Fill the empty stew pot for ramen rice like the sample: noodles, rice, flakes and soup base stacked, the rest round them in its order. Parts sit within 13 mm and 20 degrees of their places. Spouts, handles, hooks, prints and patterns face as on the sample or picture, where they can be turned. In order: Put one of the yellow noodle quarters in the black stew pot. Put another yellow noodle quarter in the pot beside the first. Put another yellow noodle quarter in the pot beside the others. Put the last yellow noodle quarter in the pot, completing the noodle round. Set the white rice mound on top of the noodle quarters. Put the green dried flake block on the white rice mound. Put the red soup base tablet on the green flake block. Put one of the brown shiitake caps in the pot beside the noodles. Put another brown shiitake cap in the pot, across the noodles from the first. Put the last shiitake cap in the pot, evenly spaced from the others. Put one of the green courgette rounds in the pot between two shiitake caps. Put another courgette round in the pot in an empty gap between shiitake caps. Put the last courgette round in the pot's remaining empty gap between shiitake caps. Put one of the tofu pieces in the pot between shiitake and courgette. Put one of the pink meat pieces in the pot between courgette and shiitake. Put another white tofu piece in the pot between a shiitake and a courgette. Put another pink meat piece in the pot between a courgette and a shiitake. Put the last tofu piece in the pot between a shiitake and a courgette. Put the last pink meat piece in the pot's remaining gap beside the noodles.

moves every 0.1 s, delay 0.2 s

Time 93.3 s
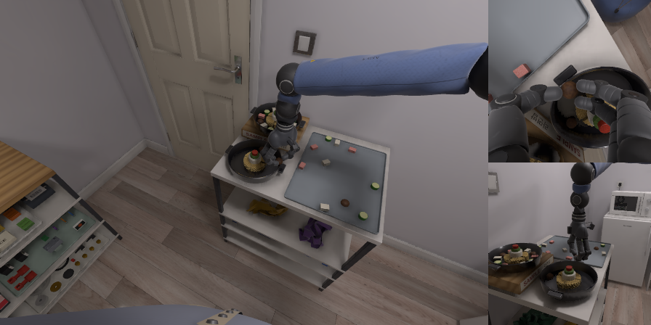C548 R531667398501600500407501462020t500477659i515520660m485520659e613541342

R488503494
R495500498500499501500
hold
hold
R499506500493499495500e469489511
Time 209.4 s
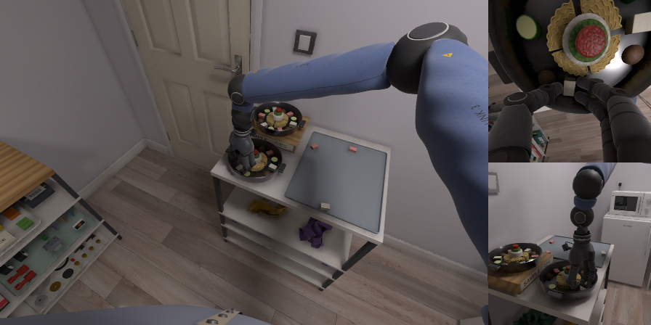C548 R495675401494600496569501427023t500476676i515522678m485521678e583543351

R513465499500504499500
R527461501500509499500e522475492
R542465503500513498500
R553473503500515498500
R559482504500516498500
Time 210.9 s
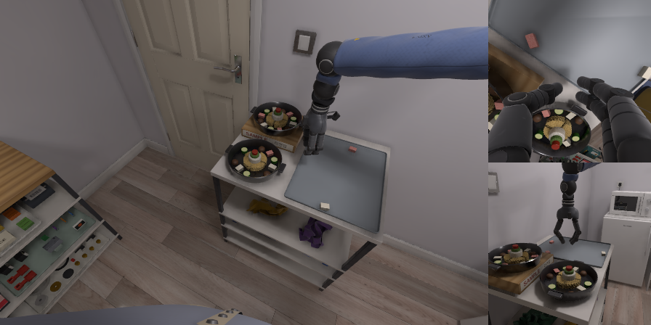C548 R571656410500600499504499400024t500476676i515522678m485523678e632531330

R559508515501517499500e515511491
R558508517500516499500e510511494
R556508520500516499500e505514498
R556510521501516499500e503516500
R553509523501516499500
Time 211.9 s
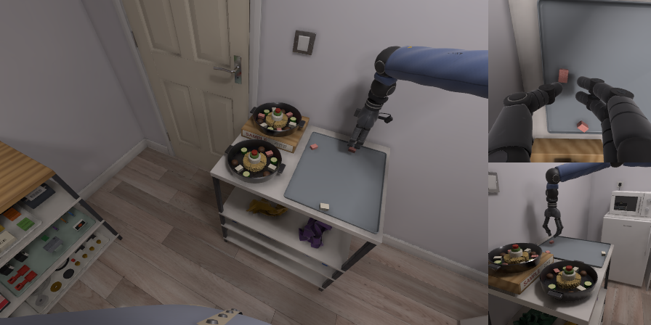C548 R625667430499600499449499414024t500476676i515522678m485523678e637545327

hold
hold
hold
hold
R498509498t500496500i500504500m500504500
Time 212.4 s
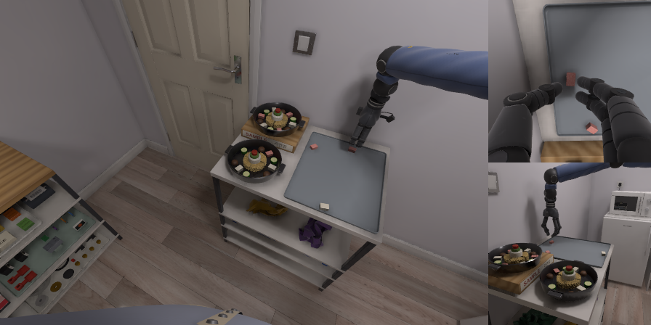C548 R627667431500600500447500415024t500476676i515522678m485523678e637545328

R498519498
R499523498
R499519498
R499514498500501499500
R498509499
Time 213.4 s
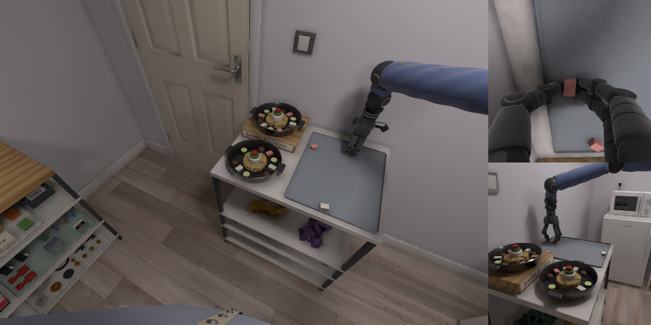C548 R627679431500600499446499416032t500472676i515526678m485526678e635552329

hold
Ri500495500m500494500
Rt500505500i500495500m500494500
Ri500495500m500494500
Rt500499500i500498500m500499500
Rt500502499i500498499m500497499
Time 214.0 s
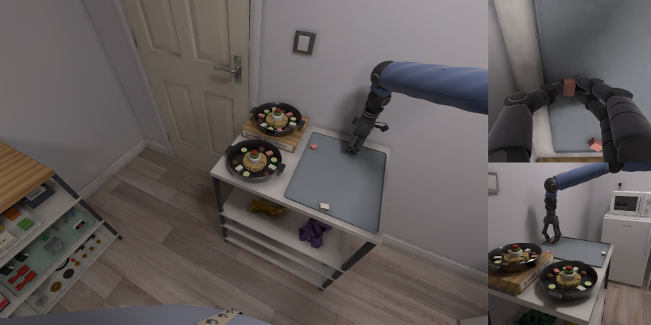C548 R626679431500600499446500416019t500478677i515520678m485519679e635552329

Rt500505498i500497498m500496498
R497494499t500506498
R495486498t500506498i500497499m500496498
R485481494500502500500
R469481488500506500500i500496499
R455484483500510500500e502493497
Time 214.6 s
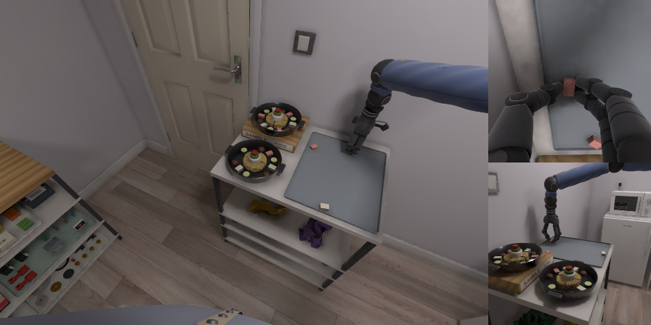C548 R625675430500600500446500416018t500478676i515519678m485518678e637550328

R446486481500513500500
R440488479499516500500e494490504
R438487479499517500500e490487507
R438490478499517500500e489494508
R439494477499517501500e488493508
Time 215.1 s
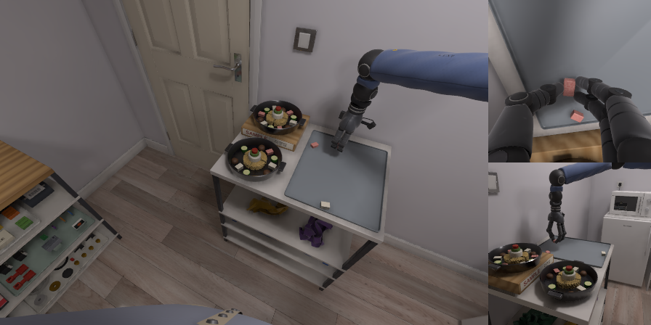C548 R599667421501600500429501430018t500478676i515519678m485518678e637542327

R439492478500517501500e483491511
R439493478499517501500e482499512
R439494479499517501500e479495513
R439495478500517501500e474491515
R438495478500517500500e474497515
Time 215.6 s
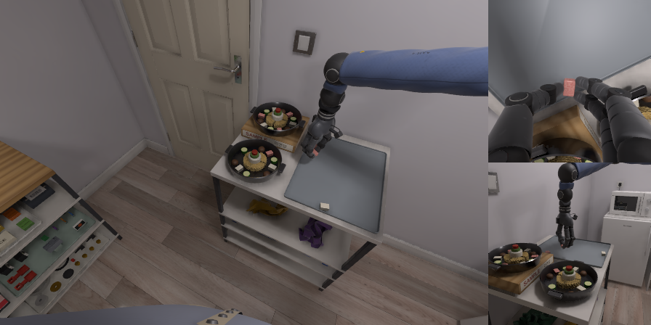C548 R568664410500600500410500456018t500478676i515519678m485518678e629538332

R438496477499518500500e475507515
R439497478499518501500e469496516
R439499478500517501500e464494517
R441500479500517500500
R448502481500517500500
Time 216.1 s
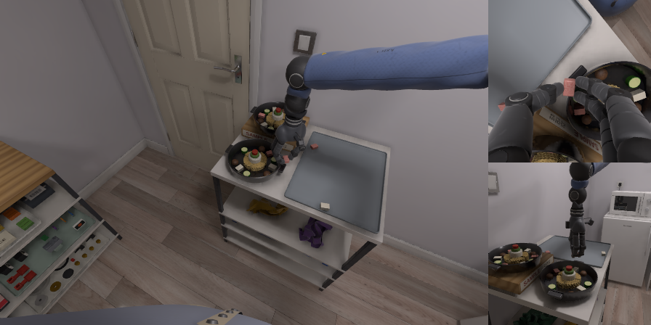C548 R536663399500600500401500486018t500478676i515519678m485518678e613535340

R458503485500515501500e475509511
R469504488500511501500e478497508
R481502493500507500500e484492505
Re493496502
R497499499
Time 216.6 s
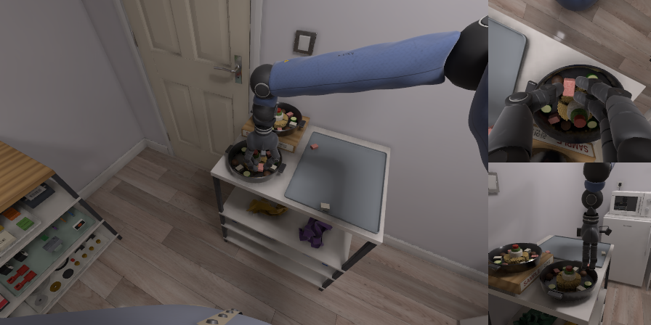C548 R514664391501600500401501512018t500478676i515519678m485518678e601535346

R499499499499500501500
hold
hold
R499510500
R500521500
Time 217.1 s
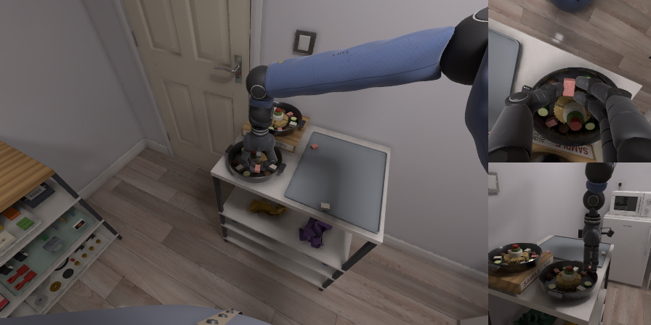C548 R513664391500600499401500514018t500478676i515519678m485518678e601535346

R500524499
R499519500
R499513501e496508502
R499508500
R499504500501500500500
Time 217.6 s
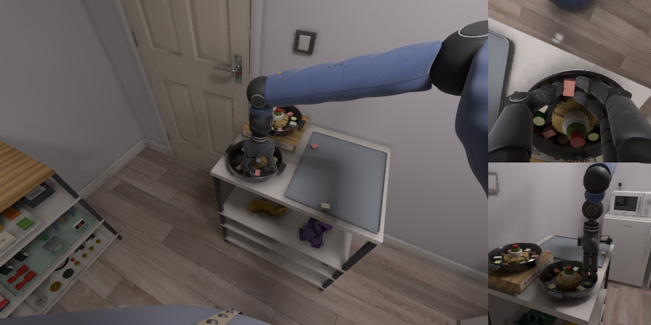C548 R513674391500600499401500514018t500478676i515519678m485518678e599542347

R499503500
hold
hold
hold
Rt500503499i500498499m500498499
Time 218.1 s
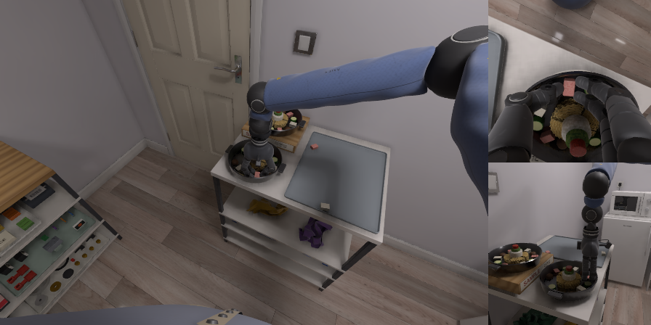C548 R513677391500600499401500514018t500478676i515519678m485518678e599543347

Rt500501500i500499500m500499500
Rt500498500i500502500m500501500
Rt500497500i500503500m500503500
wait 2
R499494499i500502500m500503500
R499486499i500501500
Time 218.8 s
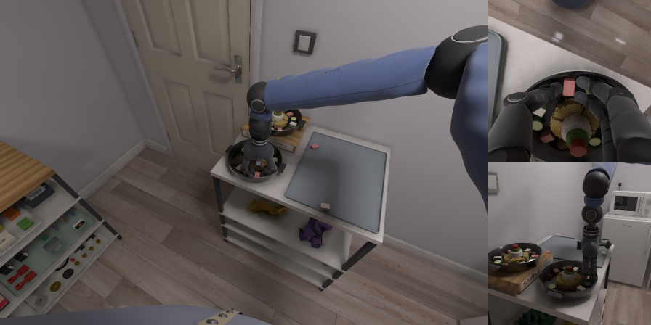C548 R513677391500600500401500514024t500475676i515522678m485521678e599543347

R504476497500501499500
R513467492500502499500
R526467485500504500500e531480486
R541475477500506500500e545482479
R551485472499507500500e551490475
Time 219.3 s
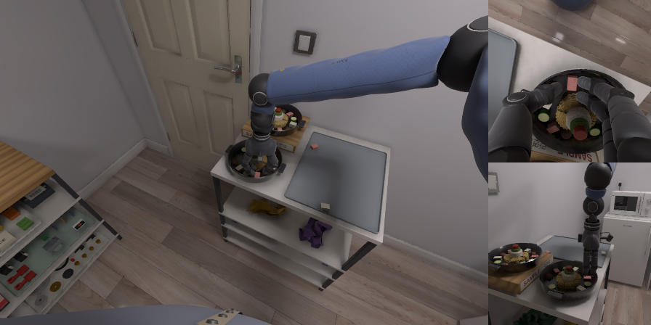C548 R517666389500600500401500516026t500475676i515523678m485524678e607535343

R554494471499507500500e553495472
R554501471499507500500e550500471
R553505470499508500500e549503469
R552506471500508500500
R553508470500508499500
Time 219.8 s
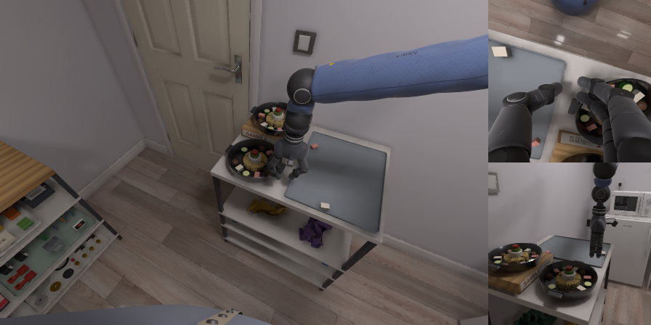C548 R544661375500600500404500528026t500475676i515523678m485524678e634531328

R551509471499507499500
R545509475499507499500e536506468
R536506480500506500500e528503472
R526503485500505500500
R515501491499504499500
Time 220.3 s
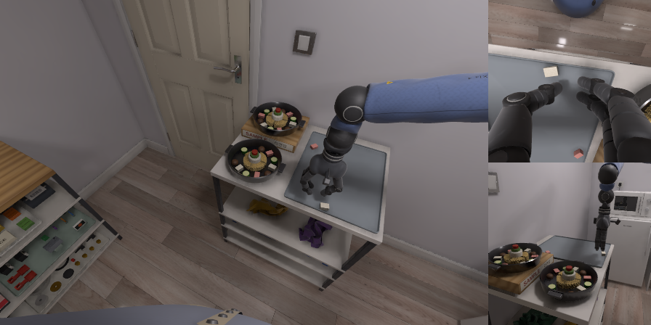C548 R570666361500600500409500541026t500475676i515523678m485524678e655534310

R505500496
hold
hold
R499508498t500493500i500507500m500506500
R499517498
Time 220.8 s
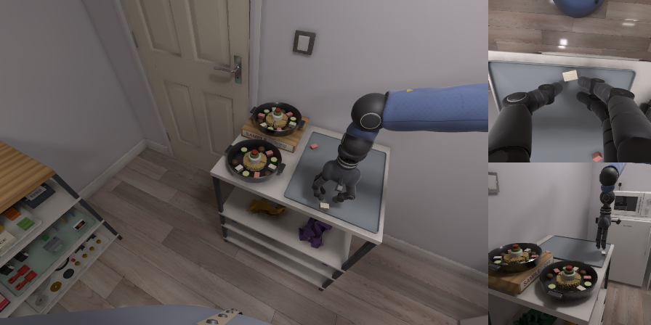C548 R576667357500600499411501545026t500475676i515523678m485524678e658535307

R498520498500501500500t500495500m500505500
R498517499
R499513499
R499509499
R499504499501500500500
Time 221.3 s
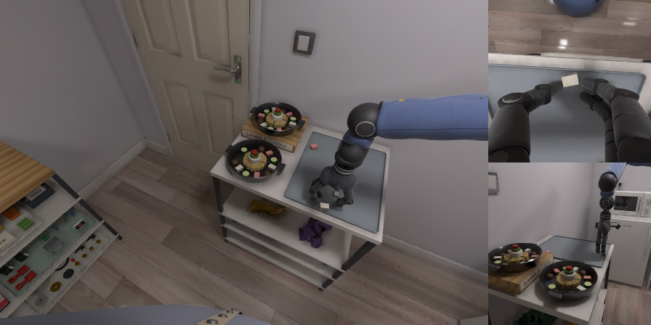C548 R576676357500600499411501546038t500469676i515530678m485529678e658541309

hold
hold
hold
Rt500505500i500495500m500495500
hold
Rt500505500i500495500m500495500
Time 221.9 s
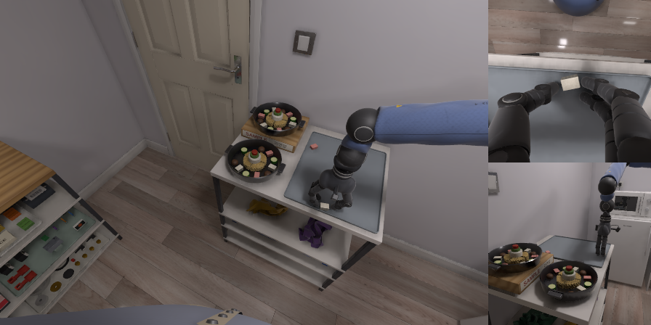C548 R576678357500600500411500546038t500469676i515530678m485529678e658543309

Rt500505500i500495500m500495500
Rt500505500i500495500m500495500
Rt500499500i500499500m500495500
Rt500499500m500495500
Rm500495500
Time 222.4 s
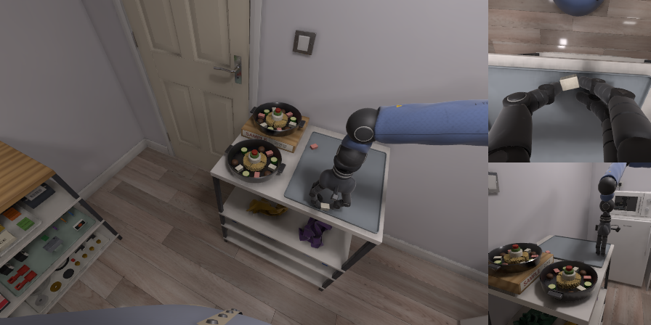C548 R576678357500600500411500546025t500475677i515524679m485521678e658542309

Rm500495500
Rm500495500
Rm500494500
Rm500494500
Rm500494500
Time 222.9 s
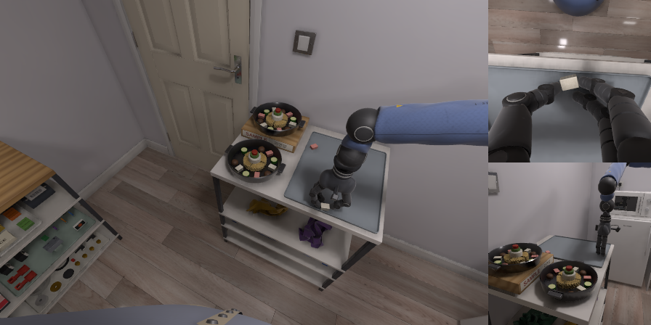C548 R576678357500600500411500546023t500474677i515524678m485514678e658542309

Rt500502499i500498499m500499499
Rt500505499i500496499m500499499
hold
R499498501i500496499m500499499
R500498504i500495499e500498500
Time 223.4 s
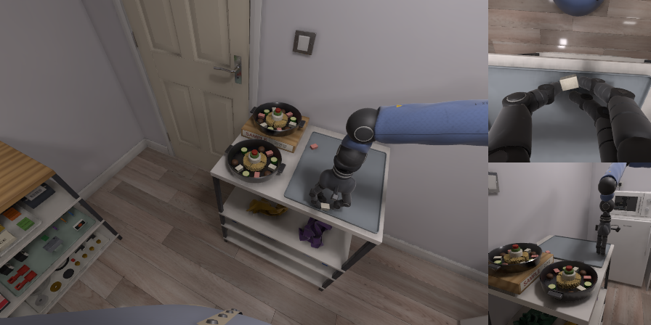C548 R576678357500600500411500546018t500476676i515524678m485509678e658543309

R502498509m500499500e499498501
R503498513m500499500e498500502
R504498514e498500502
R504499512
R502499508
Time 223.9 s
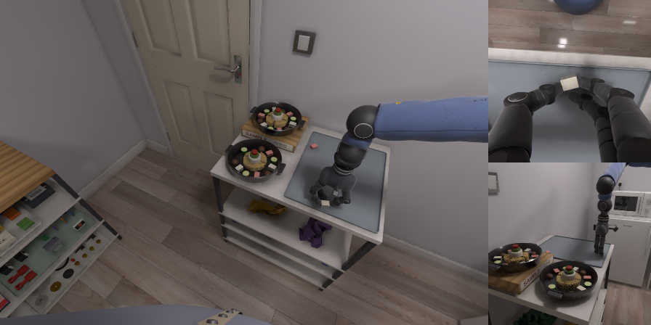C548 R577677361500600499411500546016t500477676i515523678m485508677e657541310

R500499504
hold
hold
hold
Rt500502500i500498500
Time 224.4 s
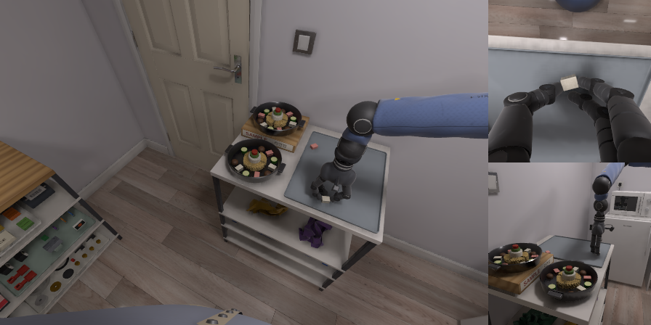C548 R578677364500600500411500546016t500477676i515523678m485507677e656541310

Rt500499500i500501500
Rt500498500i500501500m500502500
Rt500497500i500503500m500503500
Rt500496500i500504500m500505500
Rt500493500i500508500m500513501
Rt500492500i500508500m500520501
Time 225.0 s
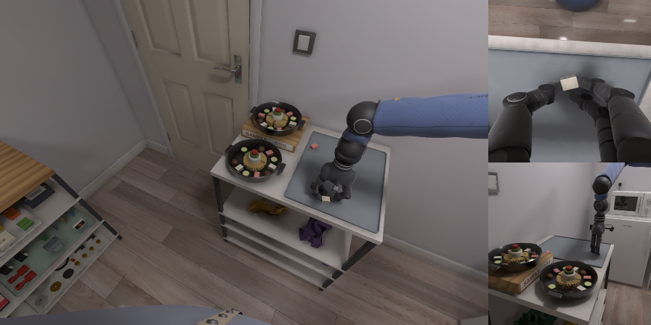C548 R578677364500600500411500546021t500474677i515525679m485509677e656541310

Rt500496500i500504500m500518501
hold
hold
R499496499
R499491499
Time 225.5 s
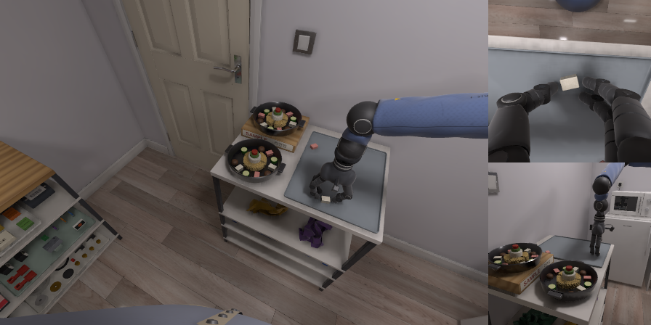C548 R578677364500600500411500546042t500467677i515532679m485530678e656541310

R499486499
R499484499
R499486499500505500500
R498492499500513500500
R498496499500523500500e501503499
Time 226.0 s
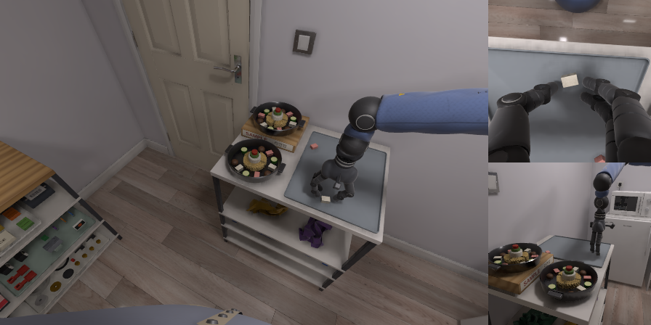C548 R578672364500600500411500546042t500467677i515532679m485531678e657538309

R498496498500533500500e501505499
R497496497500540500500e504508497
R497498497500542500500e504511497
R497500497500542500500
R498500497500541500500
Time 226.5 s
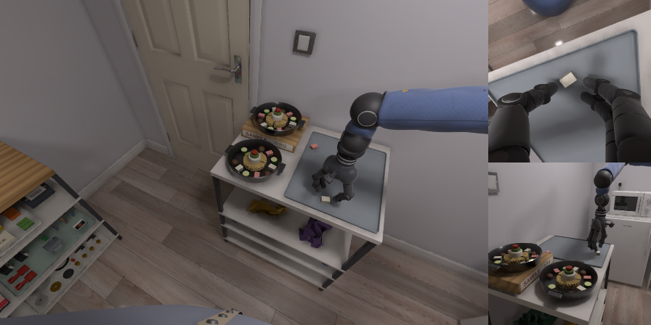C548 R578671363500600500449500586042t500467677i515532679m485531678e659541308

R498500497500537500500e502510498
R498500497500529500500
R498500498500518500500
R499500499500508500500
hold
